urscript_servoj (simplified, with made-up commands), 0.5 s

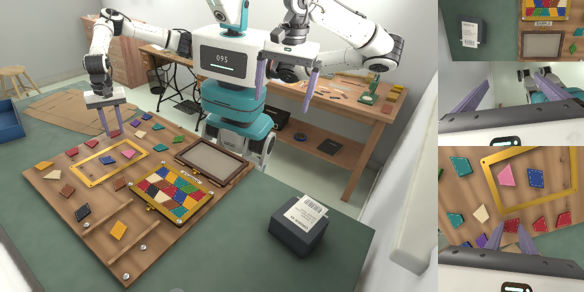R joints 119 44 -124 94 -70 77 -13, 491 -267 45, 0 0 -100, 81 -58 0, 38. L joints 142 62 -102 109 126 -114 53, 330 299 261, 0 0 -100, 0 -100 0, 128. Torso joints 346. Base. Camera 988 476 602, -69 -39 -61, -51 86 2
right: servoj([2.0810, 0.7764, -2.1578, 1.6440, -1.2223, 1.3481, -0.2263])
right: rq_move(179)
left: servoj([2.4847, 1.0757, -1.7760, 1.9046, 2.2005, -1.9856, 0.9217])
left: rq_move(0)
set_torso([0.346])
set_base([0.000, 0.000, 0.0000])

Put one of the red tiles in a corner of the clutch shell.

right: servoj([2.0827, 0.5193, -2.0517, 1.6837, -1.1463, 1.3374, -0.1464])
right: rq_move(182)
left: servoj([2.4837, 1.0769, -1.7765, 1.9067, 2.1995, -1.9842, 0.9218])
set_base([0.000, 0.000, 0.0001])
